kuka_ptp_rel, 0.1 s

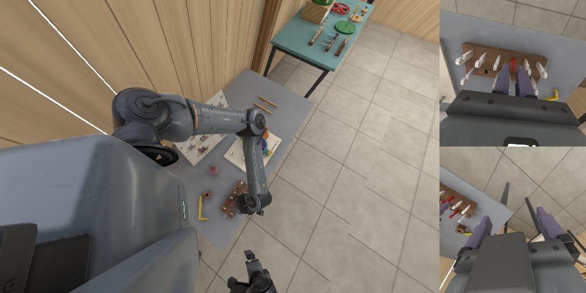R joints -29 7 -12 132 1 -103 13, 254 -197 220, 0 0 -100, 0 -100 0, 94. L joints 59 15 -114 95 -60 -33 -59, 278 47 93, 0 1 -100, -73 -68 -1, 17. Torso joints 667. Base. Head 80 68. Camera 170 56 954, 6 37 -93, 98 -17 0

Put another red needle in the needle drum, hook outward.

R: PTP_REL {A1 0.01, A2 -0.01, A3 0.04, A4 0.00, A5 0.00, A6 -0.01, A7 -0.05}
L: PTP_REL {A1 -0.32, A2 -0.15, A3 -0.24, A4 -0.78, A5 0.69, A6 0.06, A7 -0.68}
